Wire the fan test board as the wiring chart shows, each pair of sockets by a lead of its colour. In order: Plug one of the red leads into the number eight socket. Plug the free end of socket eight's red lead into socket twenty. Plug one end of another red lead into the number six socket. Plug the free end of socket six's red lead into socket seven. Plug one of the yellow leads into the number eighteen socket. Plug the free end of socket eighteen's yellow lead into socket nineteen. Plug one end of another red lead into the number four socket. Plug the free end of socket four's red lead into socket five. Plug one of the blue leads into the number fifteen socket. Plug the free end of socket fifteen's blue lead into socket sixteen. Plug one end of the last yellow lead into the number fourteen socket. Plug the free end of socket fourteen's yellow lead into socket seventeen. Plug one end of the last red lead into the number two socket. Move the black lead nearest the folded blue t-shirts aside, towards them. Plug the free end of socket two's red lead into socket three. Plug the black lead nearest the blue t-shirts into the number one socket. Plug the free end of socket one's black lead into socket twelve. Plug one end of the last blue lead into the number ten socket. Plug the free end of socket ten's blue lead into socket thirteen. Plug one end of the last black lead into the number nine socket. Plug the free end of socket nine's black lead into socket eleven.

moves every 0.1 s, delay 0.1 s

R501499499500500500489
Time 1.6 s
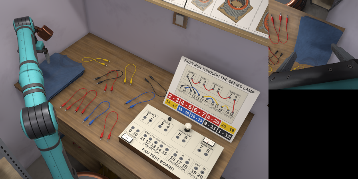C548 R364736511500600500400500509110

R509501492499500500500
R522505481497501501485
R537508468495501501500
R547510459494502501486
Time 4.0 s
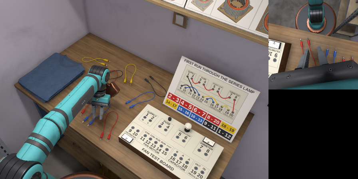C548 R455764431490590457402499521026

R533533471494501500500
R524533479
R515525487497500500500
R508515493
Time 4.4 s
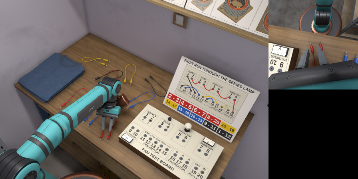C548 R464774423488587453403499522026

hold
hold
hold
hold
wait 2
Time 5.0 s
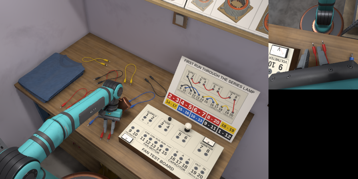C548 R465776422489587452402499522026

R500498499
hold
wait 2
R499508499
R499516499
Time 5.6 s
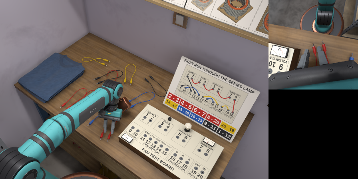C548 R465776422489587452402499522026

R499522499500499500500
R500521499
R500518499
R500514499
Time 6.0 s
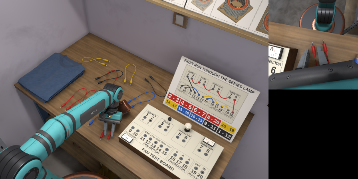C548 R465783422489587451402499521026

hold
R499504499
hold
hold
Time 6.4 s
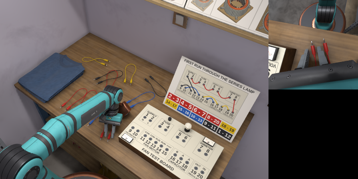C548 R465786422489587451402499521026

R500499500500500500474
hold
hold
hold
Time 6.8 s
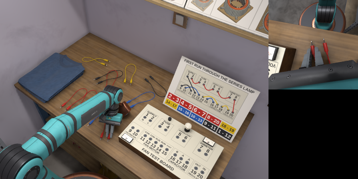C548 R465786422489587451402499521010

R500497499
R500488499501500499500
R499476499503500499500
R498463499507500498500
R497452498511500498500
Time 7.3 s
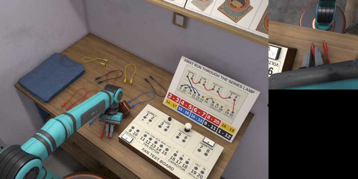C548 R465782422490588453402500521010

R493443495514500497500
R490436492516500497500
R485433488518500497500
R483432486519500497500
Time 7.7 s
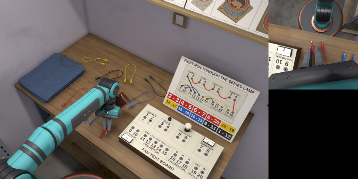C548 R463763421493594468402500521010

R481432484519500496500
R481433484518500496500
R481437485517500497500
R484445486515500497500
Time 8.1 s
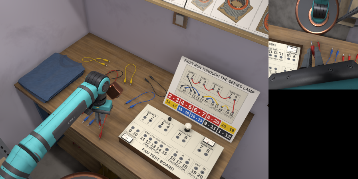C548 R456741416498599489402500521010

R489463490510500498500
R494480494
R498493498502500500500
R500498500
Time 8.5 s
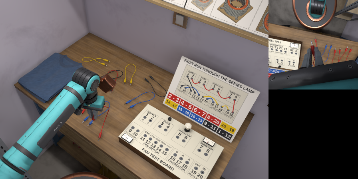C548 R453729413500600500402500521010

hold
hold
hold
hold
